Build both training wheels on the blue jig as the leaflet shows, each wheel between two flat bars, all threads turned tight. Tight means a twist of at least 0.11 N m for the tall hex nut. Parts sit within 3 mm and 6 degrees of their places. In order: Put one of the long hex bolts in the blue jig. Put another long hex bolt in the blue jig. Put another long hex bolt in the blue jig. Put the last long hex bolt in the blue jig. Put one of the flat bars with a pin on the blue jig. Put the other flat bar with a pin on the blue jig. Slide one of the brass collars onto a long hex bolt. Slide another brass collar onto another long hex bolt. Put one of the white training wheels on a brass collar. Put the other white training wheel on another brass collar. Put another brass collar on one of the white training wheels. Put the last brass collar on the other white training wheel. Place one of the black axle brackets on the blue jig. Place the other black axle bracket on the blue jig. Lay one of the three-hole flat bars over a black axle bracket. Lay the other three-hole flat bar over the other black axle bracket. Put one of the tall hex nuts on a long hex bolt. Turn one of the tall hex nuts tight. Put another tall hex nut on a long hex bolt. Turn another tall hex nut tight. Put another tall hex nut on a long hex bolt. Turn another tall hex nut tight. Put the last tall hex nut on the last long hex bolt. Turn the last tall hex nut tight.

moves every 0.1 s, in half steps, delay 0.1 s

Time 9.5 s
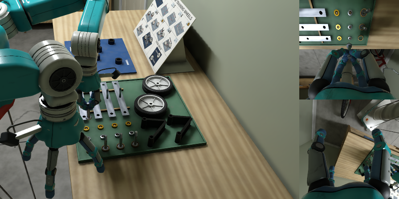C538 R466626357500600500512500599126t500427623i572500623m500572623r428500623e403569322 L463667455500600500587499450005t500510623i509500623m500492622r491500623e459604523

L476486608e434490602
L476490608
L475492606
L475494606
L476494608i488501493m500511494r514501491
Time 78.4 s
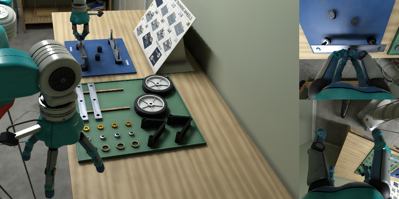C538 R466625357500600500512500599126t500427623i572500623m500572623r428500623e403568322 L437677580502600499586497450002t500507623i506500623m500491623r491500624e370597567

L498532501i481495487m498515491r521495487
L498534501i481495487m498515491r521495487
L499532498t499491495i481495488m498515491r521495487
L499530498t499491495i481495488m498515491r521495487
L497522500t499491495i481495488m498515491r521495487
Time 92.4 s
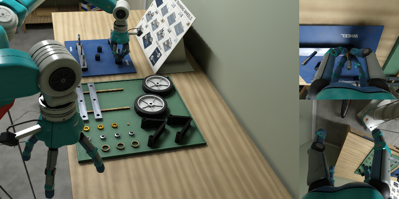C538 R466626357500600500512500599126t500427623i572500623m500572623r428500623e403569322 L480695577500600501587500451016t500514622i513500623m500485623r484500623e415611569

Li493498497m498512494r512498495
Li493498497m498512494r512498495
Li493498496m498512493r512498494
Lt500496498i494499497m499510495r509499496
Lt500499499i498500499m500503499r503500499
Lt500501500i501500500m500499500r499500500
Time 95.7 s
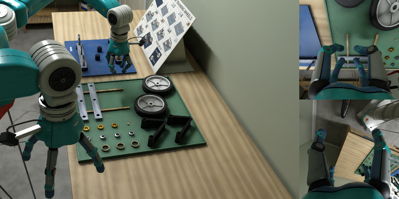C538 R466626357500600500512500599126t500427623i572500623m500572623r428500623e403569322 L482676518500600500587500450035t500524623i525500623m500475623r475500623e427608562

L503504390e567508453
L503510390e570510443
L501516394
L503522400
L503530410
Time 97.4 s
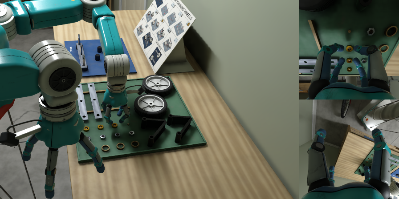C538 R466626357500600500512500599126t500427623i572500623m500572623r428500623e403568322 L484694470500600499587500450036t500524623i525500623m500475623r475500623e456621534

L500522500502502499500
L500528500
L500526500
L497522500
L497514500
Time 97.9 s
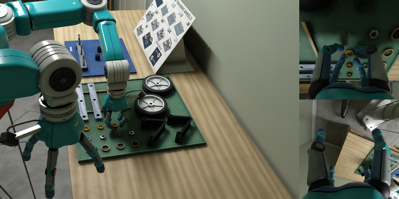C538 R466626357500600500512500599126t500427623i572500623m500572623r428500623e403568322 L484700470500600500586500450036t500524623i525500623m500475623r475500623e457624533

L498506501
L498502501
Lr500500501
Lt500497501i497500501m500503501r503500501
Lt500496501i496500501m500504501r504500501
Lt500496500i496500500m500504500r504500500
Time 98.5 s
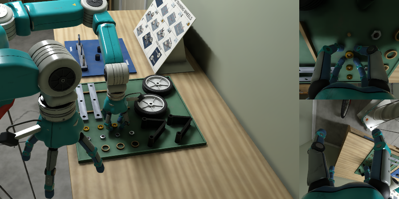C538 R466625357500600500512500599126t500427623i572500623m500572623r428500623e403568322 L484701470500600500586500450035t500524623i525500623m500476623r476500623e457625533

Lt500494500i494500500m500506500r506500500
Lt500494500i494500500m500506500r506500500
Lm500505500
Lt500495500i494500500m500506500r505500500
Lt500494500i494500500m500506500r506500500
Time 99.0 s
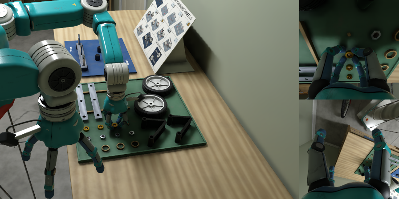C538 R466625357500600500512500599126t500427623i572500623m500572623r428500623e403568322 L484701470500600500586500450021t500516623i519500624m500482623r482500623e457625533

Lt500499500i494500500m500501500
Lt500500499i494500499r501500499
Lt500495497i495500497m500507497r506500497
Lt500490495i490500494m500513494r512500494
Lt500487494i485500491m500518491r518500491
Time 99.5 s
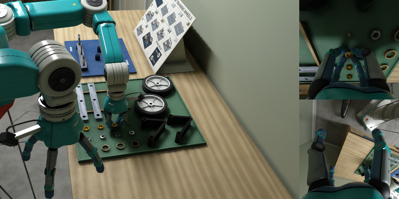C538 R466626357500600500512500599126t500427623i572500623m500572623r428500623e403568322 L484701470500600500586500450018t500515623i514500624m500483624r483500624e457625533

Li486500492
Lt500490495i487500493
Li488500494
hold
hold
L498490501
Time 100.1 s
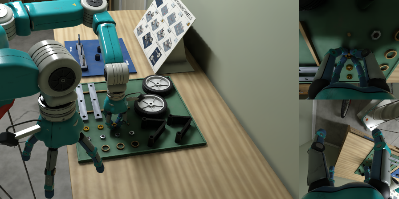C538 R466625357500600500512500599126t500427623i572500623m500572623r428500623e403568322 L484701470500600500586500450015t500512623i512500622m500484623r484500623e457625533

L498476501
L498454501t500492496i490499495m499515493r515499493
L498440501t500494497i493499497m499513494r513499494e495464504
L497432502i493499497m498513494r514499494
L494430509i493499496m498514493r514499493
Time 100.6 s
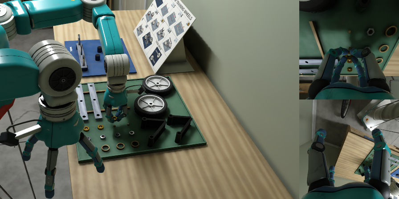C538 R466625357500600500512500599126t500427623i572500623m500572623r428500623e403568322 L484692470500600500586500450015t500512623i512500623m500484623r484500623e457620534

L485438534i492499496m498514493r514499493
L475448561i492499496m498514493r514499493
L467462582i492499496m498514493r514499493
L462472593i492499496m498514493r514499493
L459482596i493499496m498514493r514499493
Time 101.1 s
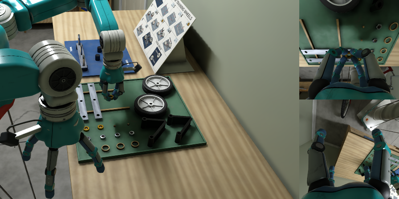C538 R466626357500600500512500599126t500427623i572500623m500572623r428500623e403568322 L478679484501600500586499450015t500512623i513500622m500484623r484500623e448611545

L459486598i493499497m498514493r514499493
L459488598i493499497m498515493r514499493
L459490598i493498497m498515493r514499493
L459494598i493498497m498515493r514498493
L460494600i493498497m498515493r515498493
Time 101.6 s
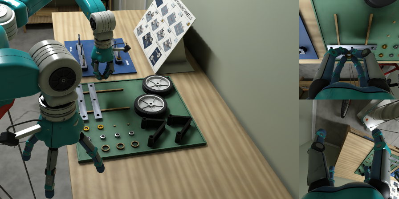C538 R466625357500600500512500599126t500427623i572500623m500572623r428500623e403568322 L468676510501600500586499450015t500512623i513500623m500484623r484500623e425607563

L460496600i493498497m498515493r515498493
L460498597i493498497m498515493r515498493
L460498597i493498497m498515493r515498493
L460496600i493498497m497515493r515498493e415486506
L460496600i493498497m497515493r515498493
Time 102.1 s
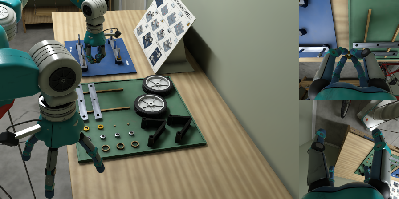C538 R466626357500600500512500599126t500427623i572500623m500572623r428500623e403568322 L457676537500600500586500450015t500512623i513500623m500484623r484500623e399601570

L460498597i493498497m497515493r515498493
L459498598i493498497m497515493r515498493
L459498598t499494498i493498497m497515493r515498493
L459496598i493498497m497515493r515498493
L459496598t499494497i493498496m497515492r515498492e462498493
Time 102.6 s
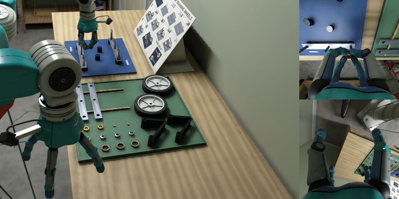C538 R466625357500600500512500599126t500427623i572500623m500572623r428500623e403568322 L447676563501600500586499450016t500513623i513500623m500484623r484500624e380597569

L460498600i493498497m497515493r515498492e469504496
L461498599t499493497i493498497m497515493r515498492e478504497
L459498598t499493497i493498497m497515493r515498493e483502498
L459498596i492498496m497515492r515498492e490504500
L465502584t499493496i492498496m497516492r515498492e500506503
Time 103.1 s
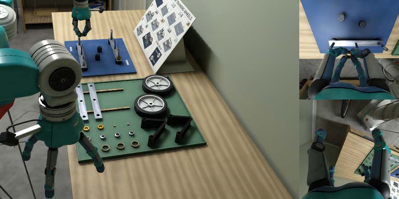C538 R466625357500600500512500599126t500427623i572500623m500572623r428500623e403568322 L436676590501600500586499450015t500513624i513500623m500484624r484500623e372597568

L473508568t499493496i491498496m497516492r516498492e505508504
L484518542t499492496i491498496m497516492r515498492
L492522519t499492496i491498496m497516492r515498492
L498514504i491498496m497516492r516498492
Li491497496m497516492r516498492
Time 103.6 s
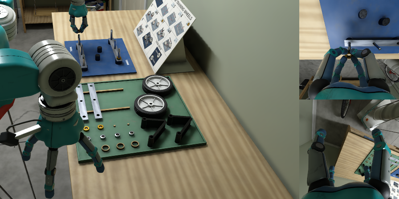C538 R466625357500600500512500599126t500427623i572500623m500572623r428500623e403569322 L431680602501600500586499450015t500512623i513500623m500484623r484500623e373599569

Li491497496m497516492r516498492
L497498500t499492497i491497496m497516492r516498492
Lt499493497i491497496m497516492r516497492
Lt499493497i491497496m497516492r516497492
L500498500t499492496i491497496m497516492r516497492
Lt499492496i491497496m496516492r516497492
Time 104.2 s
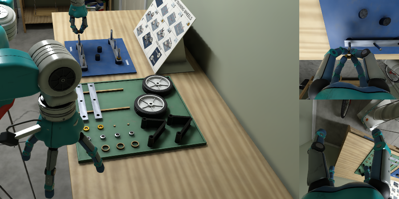C538 R466625357500600500512500599126t500427623i572500623m500572623r428500623e403569322 L431680602501600500586499450015t500512624i513500623m500484623r484500623e373599569

Lt499493496i492497496m496516492r516497492
Lt499493496i492497496m496516492r516497492
Li492497496m496516492r516497492
L500504500t499493497i492497496m496516492r516497492
L500510500t499493497i492497496m496516492r516497492
L499512498t499493497i492497496m496516492r516497492
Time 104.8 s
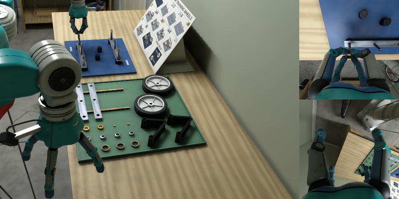C538 R466625357500600500512500599126t500427623i572500623m500572623r428500623e403569322 L432681602501600500586499450015t500512623i513500623m500484623r484500623e373599569

L500510500t499493497i492497496m496516492r516497492
L500508500t499493497i492497496m496516492r516497492
L500506500t499493497i492497496m496516492r516497492
Lt499493496i492497495m496517491r516497491
L499500498t499492496i492497495m496517491r517497491
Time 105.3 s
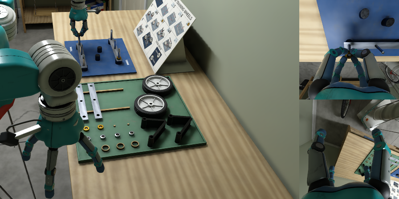C538 R466625357500600500512500599126t500427623i572500623m500572623r428500623e403569322 L432684602501600500586500450015t500513624i513500623m500484623r484500623e375600569

Lt499492496i491497496m496517491r517497491
L498498501t499492496i492497496m496517491r517497491
L498500501t499493496i492497496m496517491r517497491
L500514500t499493496i492497496m496517491r517497491
L500532500t499492496i491497496m496517491r517497491
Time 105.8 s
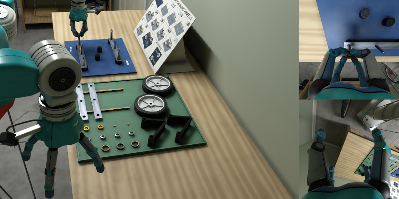C538 R466625357500600500512500599126t500427623i572500623m500572623r428500623e403569322 L432685602501600500586499450015t500512623i513500623m500484623r484500623e375600569

L498542501t499492496i491497496m496518491r517497491
L498542501t499492496i491497495m496518490r518497490
L497534500t499492496i491497495m496518490r518497490
L499522498t499492496i491496495m496518490r518497490
L498510501t499492496i491496496m496518490r518497490
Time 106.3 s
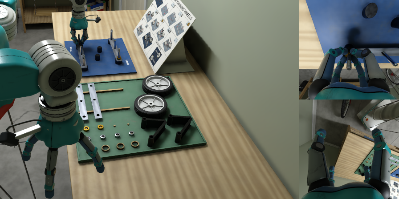C538 R466625357500600500512500599126t500427623i572500623m500572623r428500623e403569322 L432695602500600500586500450015t500512623i513500622m500484623r484500623e380601570

Lt499492496i492496496m496518490r518497490
Lt499492496i492496496m495518490r518497490
Lt499492496i491496496m495518490r518497490
Lt499493497i492497497m498517492r517498491
Lt499507503i506497503m497503500r503497500
Lt500541506i542498506m497466506r466498506
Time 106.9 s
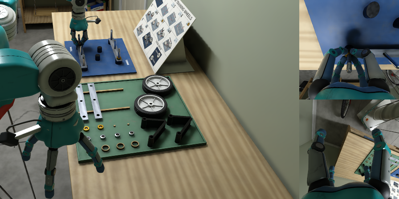C538 R466625357500600500512500599126t500427623i572500623m500572623r428500623e403569322 L432696602501600500586499450015t500512623i513500623m500484623r484500623e381601571

Lt500575491i576499490m499431493r430499493
Lt500583476i579500482m500418478r417500478
Li561500469m500439475r436500475
Lt500523482m500468479
Lt500510490m500485485r485500485
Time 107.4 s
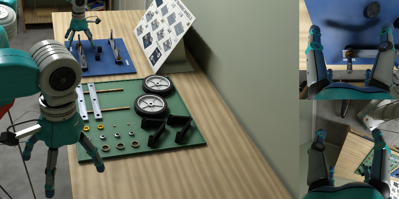C538 R466626357500600500512500599126t500427623i572500623m500572623r428500623e403569322 L432696602501600500586500450126t500596609i591500613m500410614r409500613e381601571

hold
L500494500
L500478500
L500460500e478498497
L500440500e469498496
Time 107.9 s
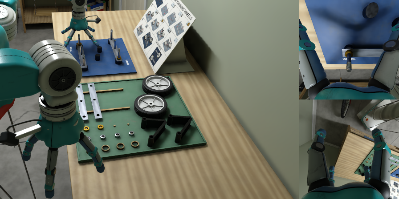C538 R466625357500600500512500599126t500427623i572500623m500572623r428500623e403569322 L432695602501600500586499450126t500605599i604500600m500398603r396500600e380601570

L504430495t500498503i496500504m500501501r504500504
L521432482t500488510i488500511m500509508r512500511
L540444467500504500500i489500509m500509507r511500509
L562462453500506500500t500489508i494500504r506500504
L577478443498506501500t500492506i500500499m500501500r500500499
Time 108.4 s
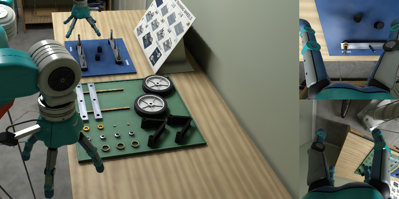C538 R466625357500600500512500599126t500427623i572500623m500572623r428500623e403568322 L436679599501600500586499449126t500596608i593500611m500406610r407500611e375599569

L583488438498506501500t500493506i503500497m500498498r498500497
L584494435500506500500t500494504i514500486m500486486r486500486
L582496436500506500500t500493505
L582498436500508500500t500494504i513500487
L583498438500508500500
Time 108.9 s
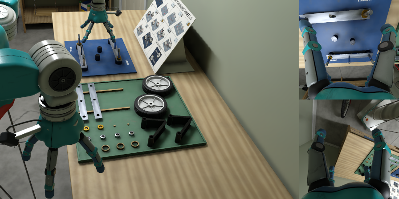C538 R466626357500600500512500599126t500427623i572500623m500572623r428500623e403568322 L458675582500600500583500444126t500585615i597500608m500403607r403500608e390600571

L583498438500506500500t500496503
L582498436499506498500t500499501i502500498m500497497
L582498436500506497500t500497501i497500503m500501501r500500501
L582498436502506499500t500498501i497500503m500501501r499500499
L582498436500508500500t500498501i489500509m500510508r508500506e584514472
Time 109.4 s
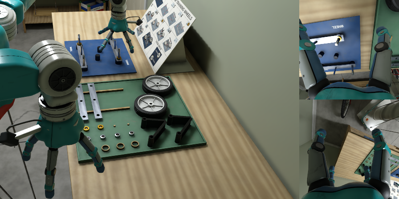C538 R466625357500600500512500599126t500427623i572500623m500572623r428500623e403568322 L480676565500600500579500439126t500580619i603500602m500397602r398500603e410605569

L582498436500508500500t500499501i487500510m500513510r512500510e584510465
L583496438500506500500i487500509m500513509r513500509
L581502437500506500500i488500508m500512508r512500508
L581506437499508498500i490500506m500511507r511500507
L579514439500508497500i494500504m500510507r511500508
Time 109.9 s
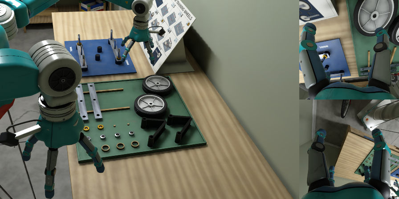C538 R466626357500600500512500599126t500427623i572500623m500572623r428500623e403568322 L503676548499600500575500434126t500578621i587500614m500412614r412500613e433609559

L574520442502506499500i495500503m500504503r505500503
L563532451502504499500i496500503m500504503r505500503
L550544460499504498500t500501499i499500501m500502501
L530546477t500496501i493500503m500509504r509500504
L513538490t500499500i498500501m500503502r501500501
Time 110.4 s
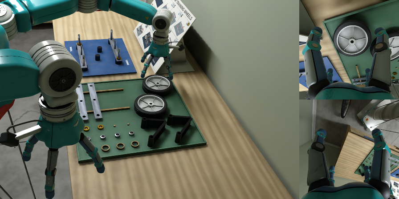C538 R466626356500600500512500599126t500427623i572500623m500572623r428500623e403568322 L521684533500600500571500430126t500577621i579500619m500421620r421500620e450617543

L502520499t500496502i492500504m500508504r507500503
Lt500502500i501500500m500497499r497500499
Lr498500499
hold
Lt500501499i502500499
